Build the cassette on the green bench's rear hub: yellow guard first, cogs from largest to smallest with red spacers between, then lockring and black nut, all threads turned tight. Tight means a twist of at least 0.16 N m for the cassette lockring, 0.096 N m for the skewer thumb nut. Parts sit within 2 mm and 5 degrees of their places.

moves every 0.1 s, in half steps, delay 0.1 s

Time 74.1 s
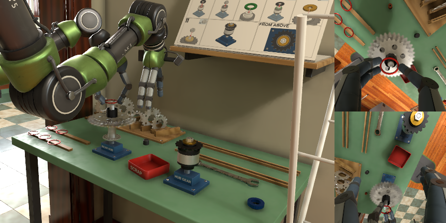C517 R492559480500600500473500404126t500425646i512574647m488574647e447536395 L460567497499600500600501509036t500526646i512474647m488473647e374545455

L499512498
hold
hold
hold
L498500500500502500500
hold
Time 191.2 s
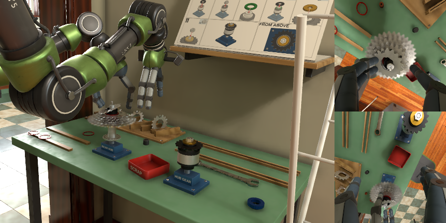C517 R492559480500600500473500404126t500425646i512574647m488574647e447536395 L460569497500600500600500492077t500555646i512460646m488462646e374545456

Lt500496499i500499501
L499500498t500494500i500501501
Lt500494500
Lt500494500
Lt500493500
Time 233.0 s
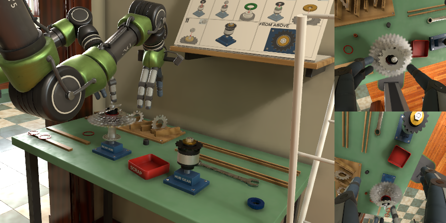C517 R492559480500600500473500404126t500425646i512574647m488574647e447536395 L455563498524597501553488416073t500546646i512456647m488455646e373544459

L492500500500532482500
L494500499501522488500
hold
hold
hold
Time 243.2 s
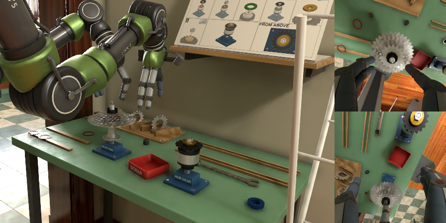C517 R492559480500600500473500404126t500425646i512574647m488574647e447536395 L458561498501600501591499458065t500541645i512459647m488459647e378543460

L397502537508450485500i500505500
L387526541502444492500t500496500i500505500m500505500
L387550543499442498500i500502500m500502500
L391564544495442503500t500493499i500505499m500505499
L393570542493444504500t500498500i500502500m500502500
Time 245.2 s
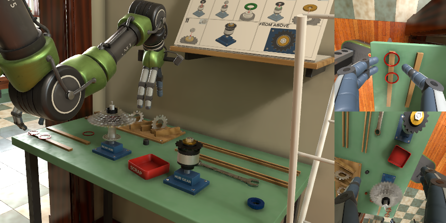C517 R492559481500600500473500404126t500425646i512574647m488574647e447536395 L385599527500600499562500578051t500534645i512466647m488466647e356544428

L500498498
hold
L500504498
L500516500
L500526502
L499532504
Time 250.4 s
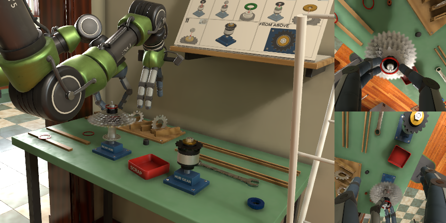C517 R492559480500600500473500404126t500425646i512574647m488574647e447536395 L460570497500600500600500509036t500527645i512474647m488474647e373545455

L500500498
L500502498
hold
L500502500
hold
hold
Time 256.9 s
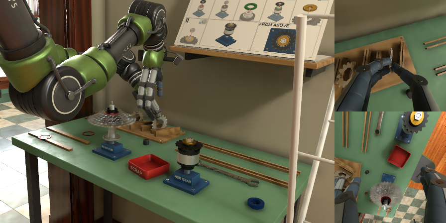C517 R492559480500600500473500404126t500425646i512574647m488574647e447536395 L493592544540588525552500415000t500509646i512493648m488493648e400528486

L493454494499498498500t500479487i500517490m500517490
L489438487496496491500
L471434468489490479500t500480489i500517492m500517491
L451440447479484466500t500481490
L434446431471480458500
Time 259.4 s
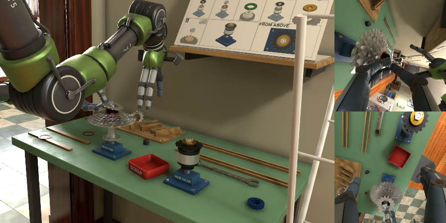C517 R492559480500600500473500404126t500425646i512574647m488574647e447536395 L453569498592537487536407495000t500507644i512494646m488494646e352545434

hold
L498500500502498500500
L498500500501496502500
L498504500503496505500t500482490i500518490m500518491
L500506498
L498506500
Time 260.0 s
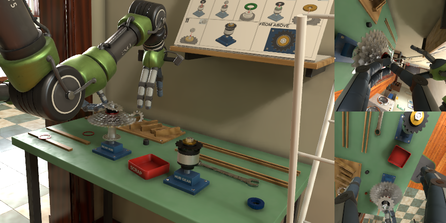C517 R492559480500600500473500404126t500425646i512574647m488574647e447536395 L452569498592538488537407494000t500507644i512494646m488494646e351545433

L496504499500500502500
L494502499501500504500
hold
L495500497502500509500
L497500497501500513500
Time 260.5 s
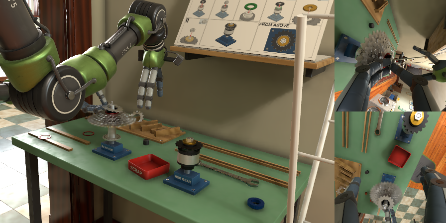C517 R492559480500600500473500404126t500425646i512574647m488574647e447536395 L452570498591541489540409494000t500507644i512494646m488494646e351545433

L498500500502500519500
L498500500503500521500
L500500498503500521500
L499502498504500517500
L499500498501498513500
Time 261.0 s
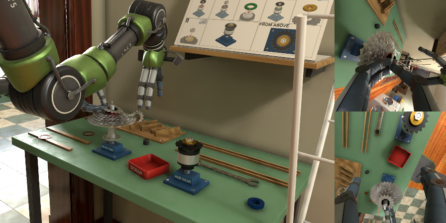C517 R492559480500600500473500404126t500425646i512574647m488574647e447536395 L452571498586550490550414493000t500507644i512494646m488494646e351545433

L498500500
hold
hold
hold
hold
hold
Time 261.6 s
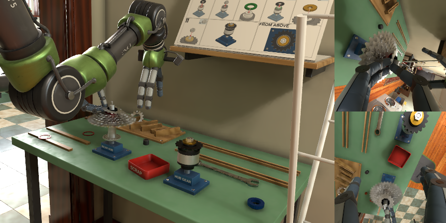C517 R492559480500600500473500404126t500425646i512574647m488574647e447536395 L452572498582556491556417493000t500507644i512494646m488494646e350545432

L500494498t500485493i500515493m500516492
L503492497501502504500t500494497i500507497m500507497
L499490498502504517500t500501500i500499500m500499500
L492492500503504532500t500502500i500498500m500498500
L488496499504504542500t500503500i500497500m500497500
L485498501507502547500t500503499i500497499m500497499
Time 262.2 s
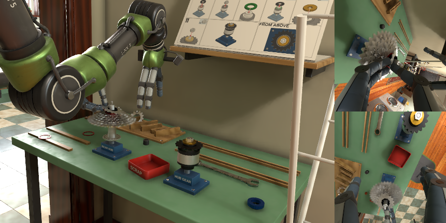C517 R492559481500600500473500404126t500425646i512574647m488574647e447536395 L452571498577563490562422491000t500509644i512492647m488492647e351545433

L487502501507500549500t500505500i500495499m500494499
L490504500507498547500t500504501m500495500
L492496500507498541500i500497500m500497500
L494486501506498534500t500506501i500494500m500495500
L491484510505496524500t500514501i500486501m500487501
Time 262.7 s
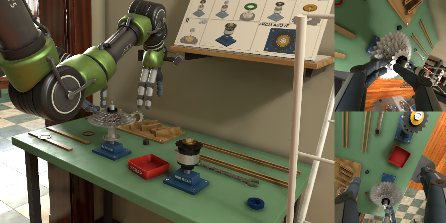C517 R492559480500600500473500404126t500425646i512574647m488574647e447536395 L449572499551586493585448488011t500514645i512487646m488486646e352545438

L486490523505490515500t500515500i500485500m500486500
L475498552505480512500i500489500m500489500
L465506576505470514500
L459522595504462517500
L457540603503460523500
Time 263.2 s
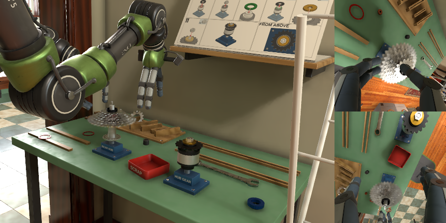C517 R492559480500600500473500404126t500425646i512574647m488574647e447536395 L445571507539592500592461496041t500530645i512472646m488472647e355546441

L458564599497462528500
L463582588494464532500
L469594577490468533500
L473594568490472533500
L476584556491476529500
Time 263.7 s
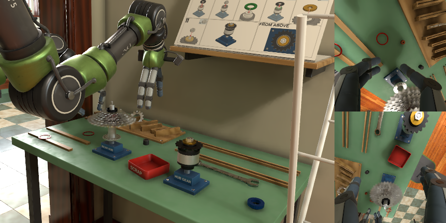C517 R492559481500600500473500404126t500425646i512574647m488574647e447536395 L436585527518598505595481523042t500530645i512471646m488471647e361546449

L481568545492482525500
L487548530496486518500
L491530519497492512500
L494516507
hold
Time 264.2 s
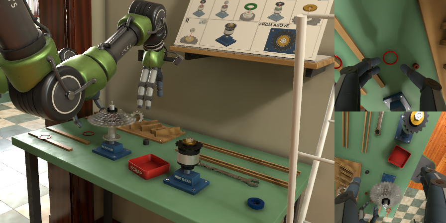C517 R492559481500600500473500404126t500425646i512574647m488574647e447536395 L432599537502600500593498536042t500530645i512471646m488471647e367545458

L498500500
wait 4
L500498498
hold
hold
L500506498500498502500
L500516498
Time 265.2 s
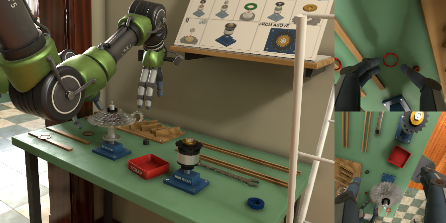C517 R492559480500600500473500404126t500425646i512574647m488574647e447536395 L432600538500600500593500537042t500530645i512471646m488471647e367545459

L501522496
L501524496
L500522498
L499518498
L499510498
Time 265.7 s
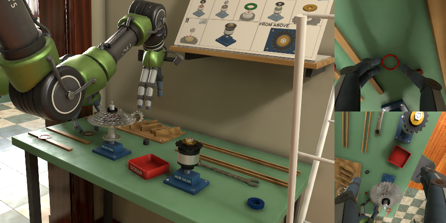C517 R492559481500600500473500404126t500425646i512574647m488574647e447536395 L432605538499600500593501537042t500530645i512471646m488471647e368545459

hold
hold
Lt500497500i500503500m500504500
Lt500496500i500504500m500505500
Lt500496500i500504500m500505500
Lt500496500i500504500m500505500
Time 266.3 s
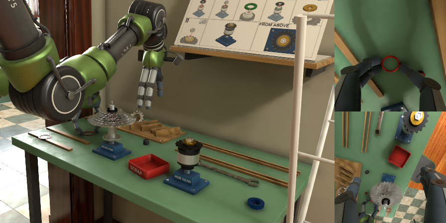C517 R492559480500600500473500404126t500425646i512574647m488574647e447536395 L432606538500600500593501537038t500528645i512473646m488474647e368545459

Lt500496500i500504500m500505500
Lt500496500i500504500m500505500
Lt500496500i500504500m500505500
Lt500496500i500504500m500505500
Lt500496500i500504500m500505500
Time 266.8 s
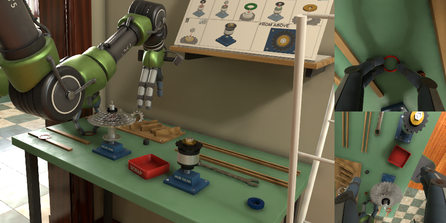C517 R492559480500600500473500404126t500425646i512574647m488574647e447536395 L432606538500600500593501538027t500523645i512478646m488480647e368545459

Lt500501500i500499500m500501500
Lt500497499i500502499m500503499
Lt500494498i500504499m500505498
Lt500495498i500503499m500504498
hold
hold
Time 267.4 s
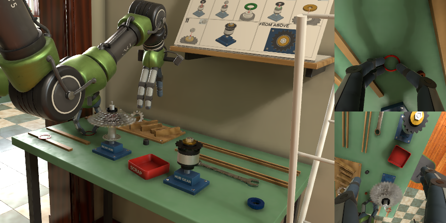C517 R492559480500600500473500404126t500425646i512574647m488574647e447536395 L432606538500600500593501538024t500522645i512480646m488482647e368545459

L499488498t500495499
L501474496i500504499
L506456491502502500500
L516440483502504499500t500494498m500505498
L533428467502510499500
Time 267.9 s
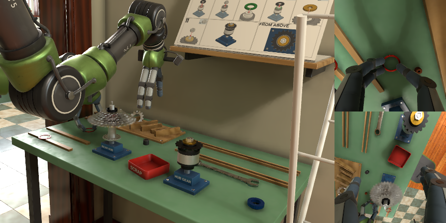C517 R492559481500600500473500404126t500425646i512574647m488574647e447536395 L432603537499600500593501537024t500522645i512480646m488482647e367545459

L547418450500514498500
L558412438502516499500
L563408435502516499500
L565406433503516497500
L565404433501516496500
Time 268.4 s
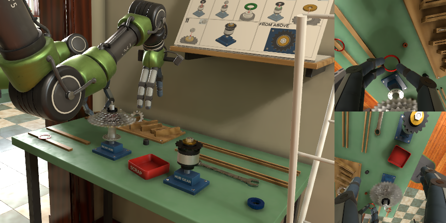C517 R492559480500600500473500404126t500425646i512574647m488574647e447536395 L444584526501600502596499527024t500522645i512480646m488482647e369545457

L564406431501516496500
L562408429500516498500
L556416421500516500500
L547426415498516501500
L528452410495514505500
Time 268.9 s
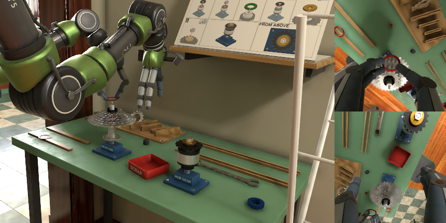C517 R492559480500600500473500404126t500425646i512574647m488574647e447536395 L457564511503600503599497516024t500522645i512480646m488482647e375544459

L512480416495512505500
L500514438495508505500
L497536462
L498540483
L498534493
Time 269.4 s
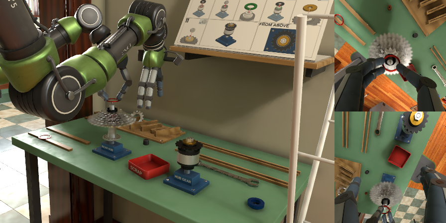C517 R492559480500600500473500404126t500425646i512574647m488574647e447536395 L460564497500600500600500509024t500522645i512480646m488482647e375544456

hold
hold
L500500500
hold
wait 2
L497502495
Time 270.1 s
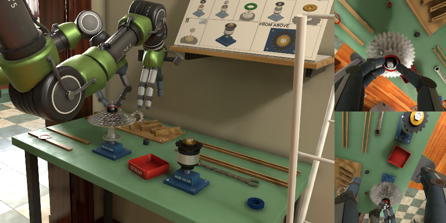C517 R492559480500600500473500404126t500425646i512574647m488574647e447536395 L460567497500600500600500509024t500522645i512480646m488482647e374545455

L496504493
L496504493
hold
hold
hold
L498500500
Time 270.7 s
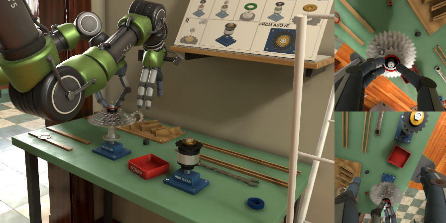C517 R492559480500600500473500404126t500425646i512574647m488574647e447536395 L460568497500600500600500509024t500522645i512480646m488482647e373545455

L498502500
L499504498
L499504498
L499506498
hold
L500504498
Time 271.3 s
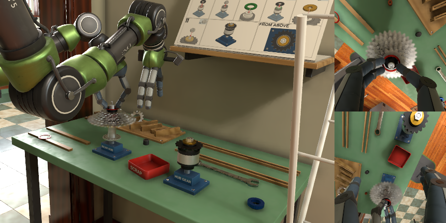C517 R492559480500600500473500404126t500425646i512574647m488574647e447536395 L460569497500600500600500509024t500522645i512480646m488482647e373545455

hold
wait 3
Lt500497499i500502499m500502499
Lt500502500i500497500m500496500
Lt500506500i500494500m500492500
Li500494500
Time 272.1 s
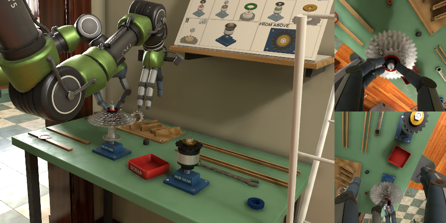C517 R492559480500600500473500404126t500425646i512574647m488574647e447536395 L460570497500600500600500509024t500521645i512479646m488481646e372545455

hold
hold
hold
L499496498
L499486498
L498476501502502500500t500497500i500504500m500504500
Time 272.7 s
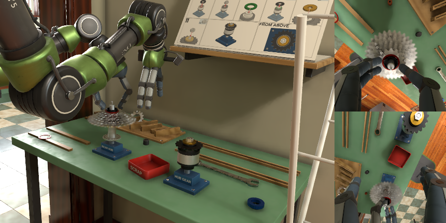C517 R492559480500600500473500404126t500425646i512574647m488574647e447536395 L460570497500600500600500509037t500527645i512473646m488474647e372545455

L501470521506514501500t500490500i500511500m500510500
L504474544512528503500t500498500i500502500m500502500
L510494570518544502500t500499500i500502500m500502500
L512518589522554503500t500496500i500504500m500505500
L513534602524560502500t500496500i500505500m500505500
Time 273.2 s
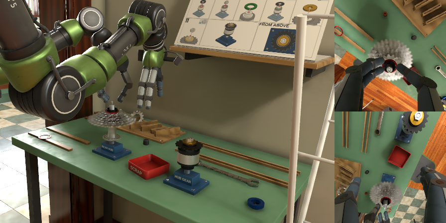C517 R492559480500600500473500404126t500425646i512574647m488574647e447536395 L460565503499600506600501495028t500523645i512479646m488478647e377544458

L512540606523562497500t500496500
L511542610524562493500t500499500i500501500
L512544612523562489500t500496499i500503499m500504499
L512544614522562485500t500499500i500501500m500501500
L511544616521560480500t500497499i500503499m500503499
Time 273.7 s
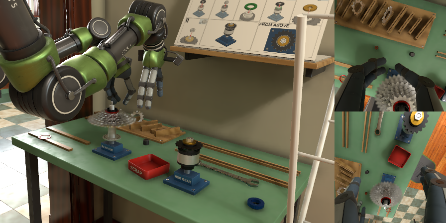C517 R492559480500600500473500404126t500425646i512574647m488574647e447536395 L463574527507597522588505452017t500518645i512483646m488484646e382541467

L510544613520556478500t500501500i500500501m500501500
L509542607516550477500t500497499i500502499m500503499
L509534593513542480500t500501501i500499501m500498501
L507526576509534481500
L504518552505524487500
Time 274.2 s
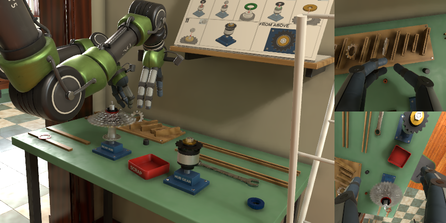C517 R492559481500600500473500404126t500425646i512574647m488574647e447536395 L466584551531591526562502422013t500516644i512485646m488486646e385536481

L503510532504514491500m500499500
L501504515
hold
hold
hold
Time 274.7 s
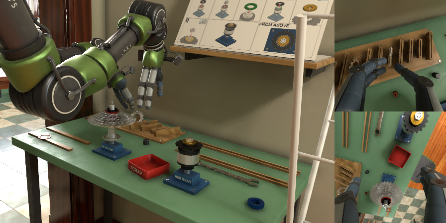C517 R492559481500600500473500404126t500425646i512574647m488574647e447536395 L467587559540588525553500415016t500517645i512484647m488484647e387532488

L506508501500502500500
L510518502
L515528506
L515532506
L515530506
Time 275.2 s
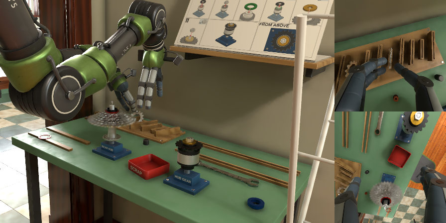C517 R492559481500600500473500404126t500425646i512574647m488574647e447536395 L469590560540588524552500415016t500517645i512484647m488484647e388531490

L511522505t500496500i500505500m500504500
L506512501i500506500m500505500
Lt500495500i500506500m500505500
Lt500495500i500506499m500505500
Lt500495500i500506499m500505500
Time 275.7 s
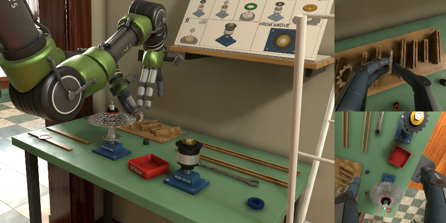C517 R492559481500600500473500404126t500425646i512574647m488574647e447536395 L471594561540588524552500415007t500513645i512490647m488489647e391528492

Lt500495500i500506500m500505500
L500496498t500495500i500504500m500505500
L500486498t500496498i500503498m500503498
L499472496t500488493i500509494m500509495
L498452491499498498500t500481488i500515491m500514492
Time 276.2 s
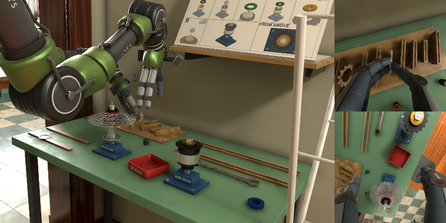C517 R492559481500600500473500404126t500425646i512574647m488574647e447536395 L471593561540588525552500415000t500509646i512493647m488493647e391528492

L494438480498496491500t500481488i500516491m500515492
L486436456493488478500t500482490
L475440426486480464500i500516493
L468444404478474456500m500515493
L466444393470474452500
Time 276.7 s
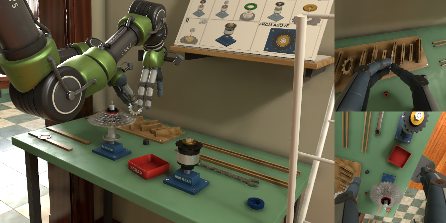C517 R492559481500600500473500404126t500425646i512574647m488574647e447536395 L469581553550583524558488420000t500507644i512494646m488494646e384535484

L465446389462476452500
L467448389458478453500
L466448391453478456500
L468448394448482459500
L467450396446484460500
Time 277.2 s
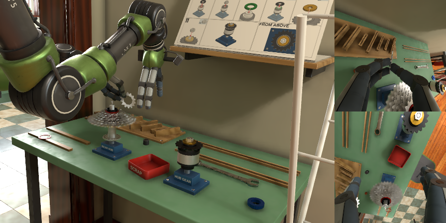C517 R492559481500600500473500404126t500425646i512574647m488574647e447536395 L462570530572568513560447440000t500507644i512494646m488494646e368545461

L467454396445488462500
L469460398442490466500
L470468400441492470500
L473484407443494474500
L474502418447496479500i500516491
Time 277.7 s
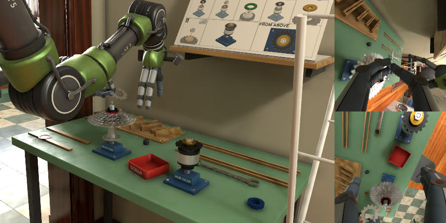C517 R492559480500600500473500404126t500425646i512574647m488574647e447536395 L456561508587549495546415475000t500507644i512494646m488494646e357546442

L483526442462498487500
L489544467477500492500
L495544486
L499534496
L500518498
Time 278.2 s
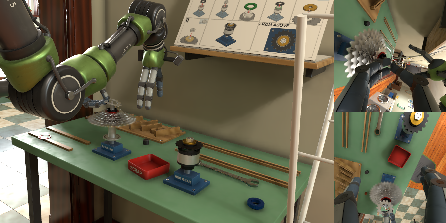C517 R492559480500600500473500404126t500425646i512574647m488574647e447536395 L453567498591539487539408495000t500507644i512494646m488494646e351545434

hold
hold
hold
hold
hold
L499504498500498502500
